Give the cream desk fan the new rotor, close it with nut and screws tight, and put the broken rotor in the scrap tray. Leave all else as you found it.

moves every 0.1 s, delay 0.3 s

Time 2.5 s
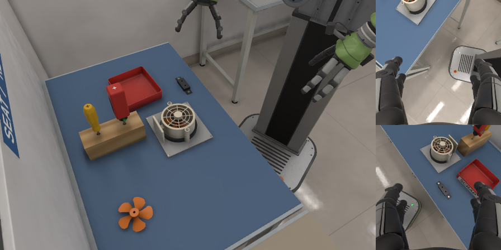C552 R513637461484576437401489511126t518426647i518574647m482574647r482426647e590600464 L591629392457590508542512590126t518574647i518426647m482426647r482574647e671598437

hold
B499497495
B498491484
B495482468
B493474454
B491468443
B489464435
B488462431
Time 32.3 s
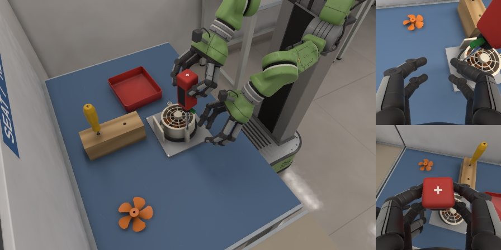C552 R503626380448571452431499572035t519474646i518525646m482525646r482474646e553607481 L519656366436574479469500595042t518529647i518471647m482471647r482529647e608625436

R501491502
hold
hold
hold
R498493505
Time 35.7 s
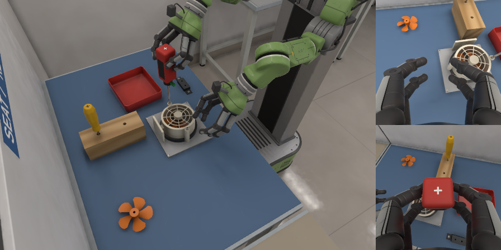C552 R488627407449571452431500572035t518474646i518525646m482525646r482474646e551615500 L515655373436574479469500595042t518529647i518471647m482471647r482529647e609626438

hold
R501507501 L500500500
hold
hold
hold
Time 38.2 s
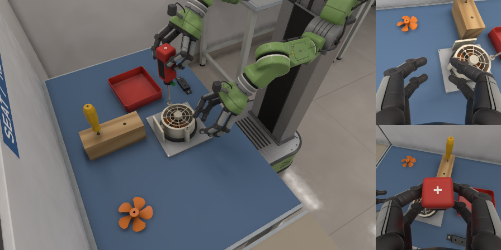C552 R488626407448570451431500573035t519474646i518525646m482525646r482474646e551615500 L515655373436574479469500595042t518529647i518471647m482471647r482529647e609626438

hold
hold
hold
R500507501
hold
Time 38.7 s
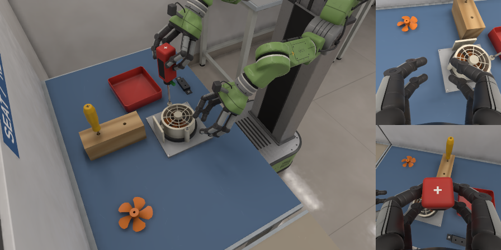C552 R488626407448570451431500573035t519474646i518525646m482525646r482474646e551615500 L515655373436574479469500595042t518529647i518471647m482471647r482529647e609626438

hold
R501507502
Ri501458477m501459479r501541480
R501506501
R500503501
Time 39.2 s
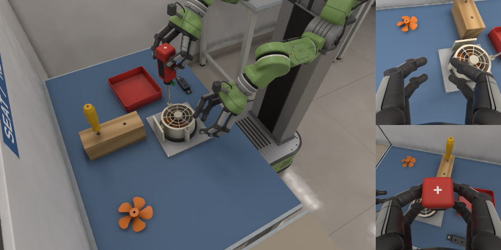C552 R488626407449570451431500572035t519474646i518525646m482525646r482474646e551615500 L515655373436574479469500595042t518529647i518471647m482471647r482529647e609626438

R500499501
R500495501
R501492501
R501492502
hold
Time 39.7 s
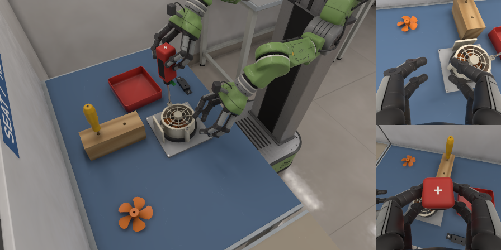C552 R488626407449571452431500572035t518474646i518525646m482525646r482474646e551615500 L515655372436574479469500595042t518529647i518471647m482471647r482529647e609626438

hold
R501498501
hold
hold
R499489503 L493500509500498500500t500499500
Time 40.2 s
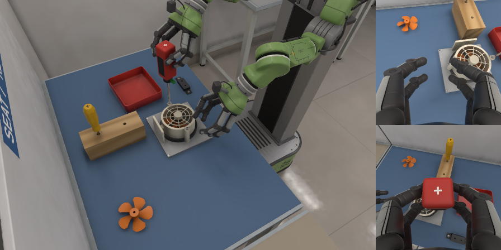C552 R488624408449571452431500572035t518474646i518525646m482525646r482474646e550614500 L515655373436574479469500595042t518529647i518471647m482471647r482529647e609626438

R495481506500501500500 L484501517500496499500t500499500i500501500m500501500r500499500
R482484515500502500500 L475501525500494499500t500496499i500506499m500506499r500494499
R468492525500503500500 L469502530500493499500t500498500i500502500m500502500r500498500
R461495529500503500500 L467502532500493499500t500496500i500505499m500505499r500495499
R459495531500503500500 L468502530500493499500t500500501i500499500m500499500r500501500
R459495531500503500500 L475501524501494499500
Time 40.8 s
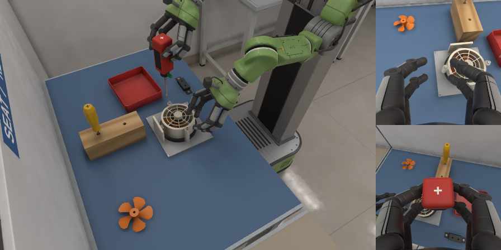C552 R484619410448571453432500573035t518474646i518525646m482525646r482474646e549612499 L509656378439575476464500593039t518528646i518473647m482473647r482528646e608626438

R460496530500503501500 L483500518501496500500t500501500
R461496530500504501500e483500504 L492500509e495498500
R461495530500504501500e490500501 L499500503e498501500
R461494530500503501500e480496503 L502499501500500500500e499501499
R460495530500503500500e488497501 Le499501500
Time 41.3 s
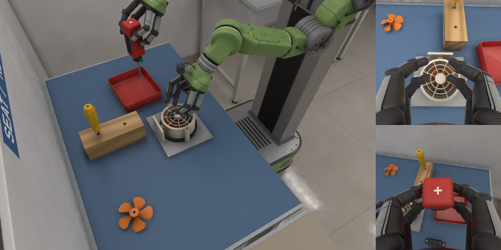C552 R461617426446571455436500577035t518474646i518525646m482525646r482474646e541611503 L493657392443577470453500588036t518526647i518474646m482474646r482526646e600625436

R459495530500504500500e478493504 Le499500500
R460496530500504500500
R461496529500503501500
R465495527500503501500
R473495522
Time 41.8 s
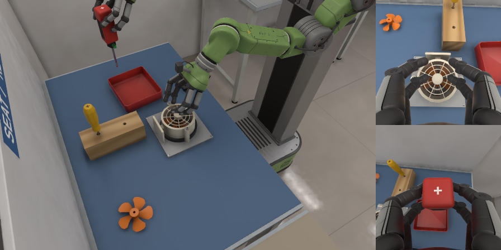C552 R438616442443571459441500581035t518474646i518525646m482525646r482474646e530609505 L493657393443577469452500588036t518526647i518474646m482474646r482526646e600625436

R482496515500502500500
R492498507
R499498502
hold
R502498500500500501500
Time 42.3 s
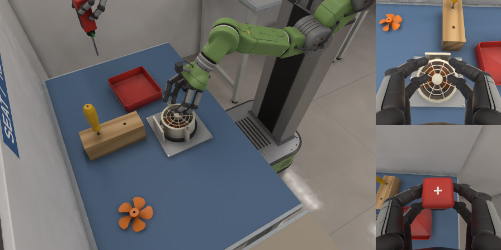C552 R421615454441571461445500583035t518474646i518525646m482525646r482474646e520605507 L493657393443577469452500588036t518526647i518474646m482474646r482526646e600625436

hold
hold
hold
hold
R502497500
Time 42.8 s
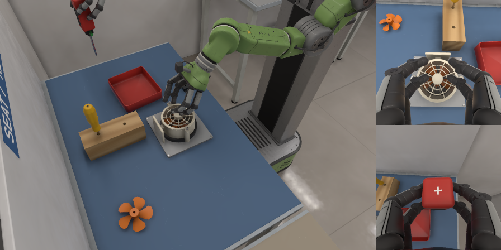C552 R419614455441571462445500584035t518474646i518525646m482525646r482474646e520605507 L493657393443577469452500588036t518526647i518474646m482474646r482526646e600625436

R503497499 L502500499
hold
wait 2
L501508501t500498500i500502500m500502500r500498500
L501517501t500494498i500508498m500508498r500493498
L501519500t500498500i500502500m500502500r500498500
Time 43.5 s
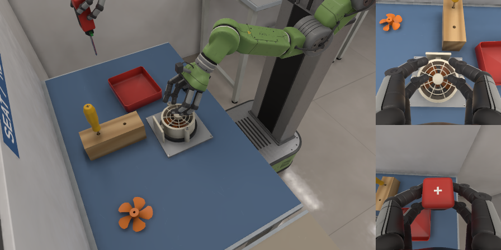C552 R420614455441571462445499584035t518474646i518525646m482525646r482474646e520605507 L493657392443577469452500588036t518526647i518474646m482474646r482526646e600625436

L501515500t500502501i500498501m500498501r500501501
L501509500i500496501m500496501
hold
Li500499500
Lt500496499i500503500m500502500r500499500
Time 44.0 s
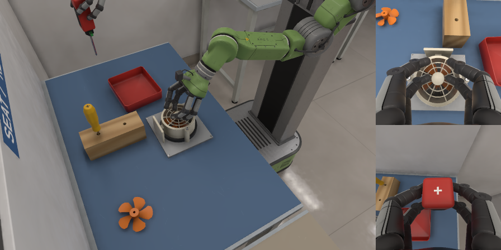C552 R420614455441571462445500584035t518474646i518525646m482525646r482474646e520605507 L493665392444577469452500588031t518523646i518477646m482477646r482523646e601626437

Lt500494499i500505500m500504500r500496500
hold
Lt500496500i500505500m500504500r500496500
R502498501 Lt500501500i500501500m500500501r500500501
Lt500497499i500505498m500505498r500495498
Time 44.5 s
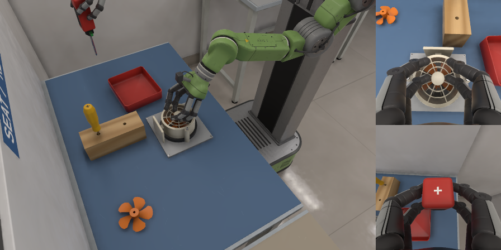C552 R420614455441571462445500584035t518474646i518525646m482525646r482474646e520605507 L493666392443577469452500588028t518521646i518478646m482478646r482521646e601626437

Lt500495498i500508497m500509497r500491497
hold
Lt500496499i500506499m500509498r500491498
hold
hold
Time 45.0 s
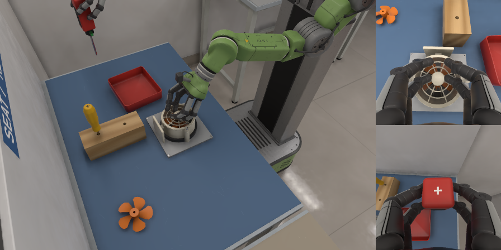C552 R420614455441571462445500584035t518474646i518525646m482525646r482474646e520605507 L493666392443577469452500588018t518517645i518484645m482480646r482519646e601626437

Lm500509497r500491497
Lt500504502i500493502m500502500r500499500
Li500493502
Li500494503m500503501
Li500497501m500504500r500498500
Lr500497500
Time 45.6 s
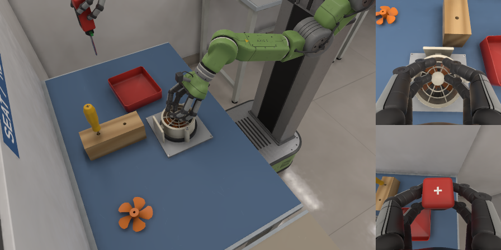C552 R420614455441571462445500584035t518474646i518525646m482525646r482474646e520605507 L493666392443577469452500588013t518515645i518487645m482480646r482519646e601626437

Lm500505499
Lr500496499
hold
Lm500505498r500495499
Lm500506498
Lr500495499
L501496501
L501492501m500507498r500494498
L501490500
L501490500r500493498
Lm500507498
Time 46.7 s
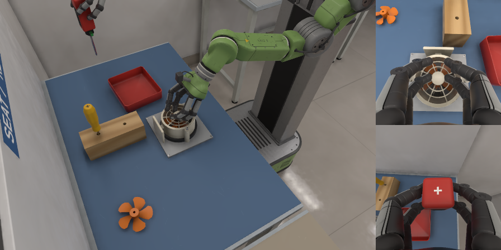C552 R420614455441571462445500584035t518474646i518525646m482525646r482474646e520605507 L493665393444577469453500588019t518517646i518482646m482481647r482520647e601626437

L501497500r500493498
Lm500508497
hold
L502498499r500492497
L505494493m500508497
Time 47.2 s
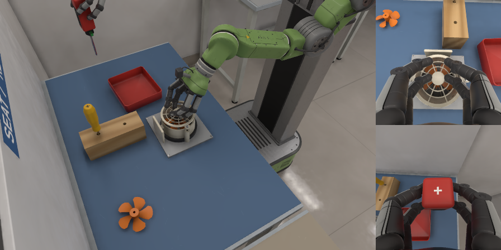C552 R420614455441571462445500584035t518474646i518525646m482525646r482474646e520605507 L493662393443577469453500588019t518517646i518482646m482481647r482519647e601626437

L510490485r500491497
L517492472m500509497
L524496461
L527499456
L527500455m500510497r500491497
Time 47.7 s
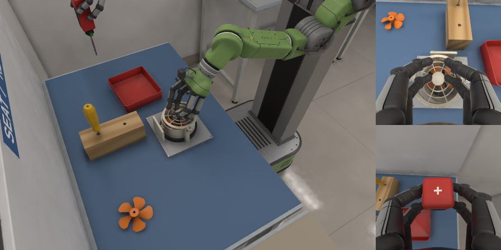C552 R420614455441571462445500584035t518474646i518525646m482525646r482474646e520605507 L496659388443576469453500588019t518517646i518482646m482481647r482519647e601625436

L526503456r500490497
L525509458
L521521465
L516532474
L510533486m500511497r500489497
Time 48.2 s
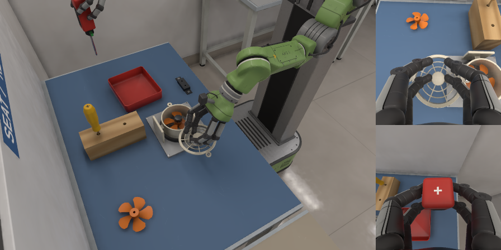C552 R420614455441571462445500584035t518474646i518525646m482525646r482474646e520605507 L510660364443576470453500588019t518517646i518482646m482481647r482519647e603625433

L505528494
L503522499
L501515500
L501511501m500512497r500488496
L501507501t500504500i500497500m500508497r500492496
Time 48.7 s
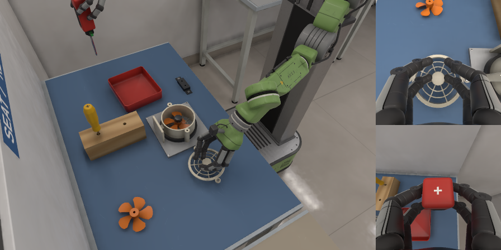C552 R420614455441571462445499584035t518474646i518525646m482525646r482474646e520605507 L515676353443577470453500588019t518517646i518482646m482481647r482519647e602627430

L501504501t500509500i500491500m500502497r500498497
Lt500509500i500491500m500499497r500501497
Lm500498498r500502498
Lm500497499r500503499
Lm500496500r500504500
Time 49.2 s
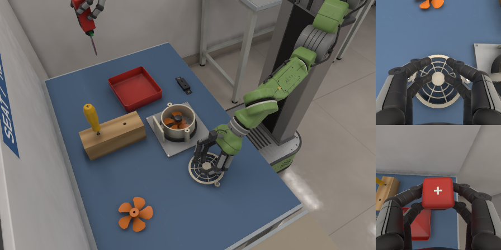C552 R420614455441571462445499584035t518474646i518525646m482525646r482474646e520605507 L516681353443577469452500588030t518523646i518477646m482481646r482520646e602628430

Lm500495501r500505501
Lm500495502r500505502
hold
Lm500495502r500504502
Lr500505502
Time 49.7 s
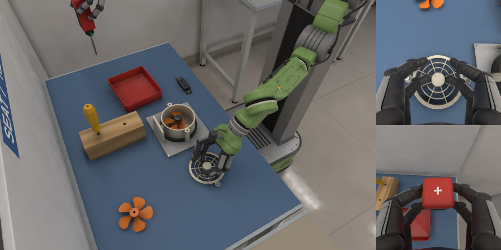C552 R420614455441571462445499584035t518474646i518525646m482525646r482474646e520605507 L515681353443577469452500588038t518527646i518473646m482477645r482524644e602628430

Lm500494502r500505502
Lr500506502
L500497501499502499500m500494502
L499488502496506497500m500493502r500507502
L497480506491513493500m500497500r500504501
L495480512484524487500m500502499r500499499
L493484517478533482500r500497499
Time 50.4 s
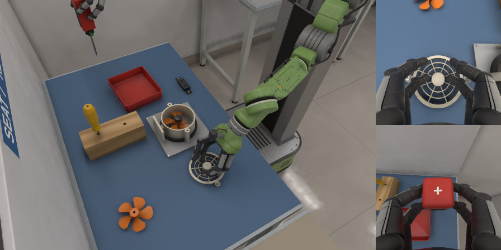C552 R420614455441571462445499584035t518474646i518525646m482525646r482474646e520605507 L516680353444577470454501589038t518527646i518473646m482472647r482527647e602628430

L493487519477537480500
L493489518478538480500
L494492517479538481500m500501500r500499500
L496494517480538481500
L498495516481539481500
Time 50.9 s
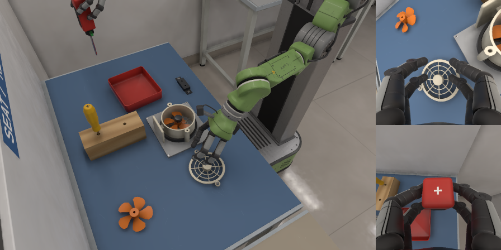C552 R420614455441571462445499584035t518474646i518525646m482525646r482474646e520605507 L512671360450581470504537593038t518527646i518473646m482472647r482528647e601627431

L498495515483540481500
L499496514483540481500
L500497514484540481500i500501500m500501500r500499500
L500497513485541481500
L500497511486541481500
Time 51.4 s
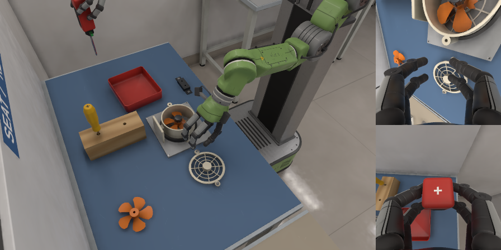C552 R420614455441571462445499584035t518474646i518525646m482525646r482474646e520605507 L510669368459586471570550551038t518527646i518473646m482472647r482528647e598626431

L501497510487541481500
L501497509488542481500
L499496508489543482500
L499496507490543482500t500499500r500499500
L498496507491543482500
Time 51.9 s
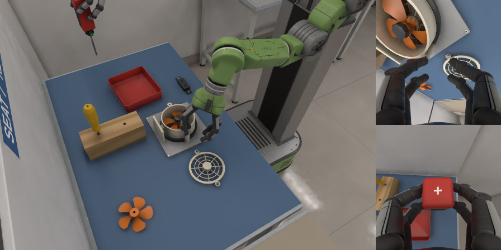C552 R420614455441571462445499584035t518474646i518525646m482525646r482474646e520605507 L510667375471592473591518463038t518527646i518474646m482473647r482527647e594625430

L497496506492544482500
L495496506493544483500
L494497506494544483500
L493496506495544483500
L491496507496544483500i500501500m500501500
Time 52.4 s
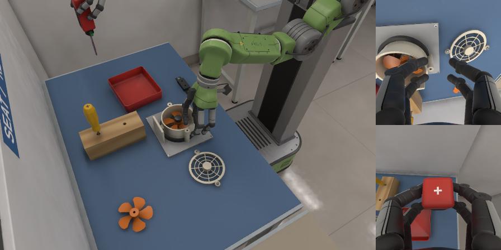C552 R420614455441571462445499584035t518474646i518525646m482525646r482474646e520605507 L509666379481595475542485411037t518526646i518474646m482473647r482526647e588623429

L490496508497545483500
L488496509498545484500
L486497511500545484500
L485498513500543485500
L486498514501540487500
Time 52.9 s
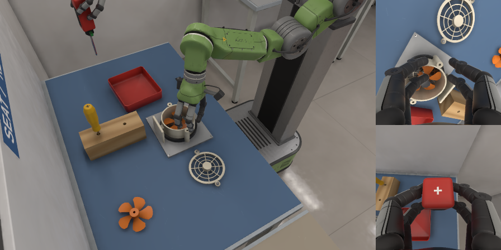C552 R420614455441571462445499584035t518474646i518525646m482525646r482474646e520605507 L504664383493597477447477418036t518526646i518474646m482474647r482526647e578619426

L489498513502532489500
L494498507501516494500
L500499502500504499500
L502499500
hold
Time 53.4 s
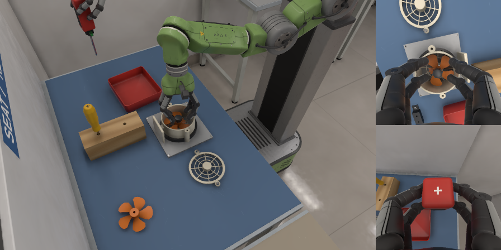C552 R420614455441571462445499584035t518474646i518525646m482525646r482474646e520605507 L496663389503598480402499479036t518526646i518474646m482474647r482526647e567615426

L502503499500501500500t500499500r500499500
L502512499500503500500
L502518499500504501500i500501500m500502499r500498499
L502519499t500496499i500507499m500508498r500493498
L502515499t500499500i500501500m500502500r500498500
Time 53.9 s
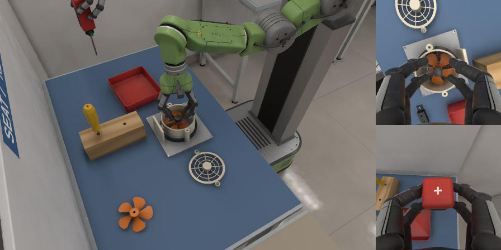C552 R420614455441571462445499584035t518474646i518525646m482525646r482474646e520605507 L496664390504598479401500483036t518526646i518474646m482474647r482526647e567615426

L501507500m500499501r500501501
Lr500503501
Lt500502501
Lm500499500
Lt500497501i500504501m500505500r500495500
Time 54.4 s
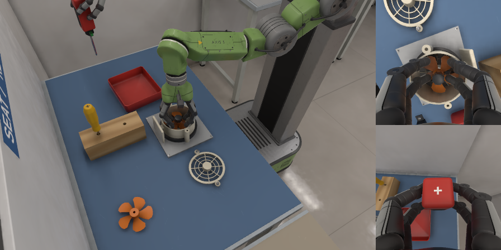C552 R420614455441571462445500584035t518474646i518525646m482525646r482474646e520605507 L496672389503598479401500487030t518523646i518477646m482477646r482522646e568617426

Lt500496501
Lt500495500i500505500m500506500r500495500
Lt500494500i500506500m500506500r500495500
Lt500491496i500513495m500513495r500487495
Lt500482492i500526488m500527487r500473488
Lt500481489i500528484m500532482r500468483
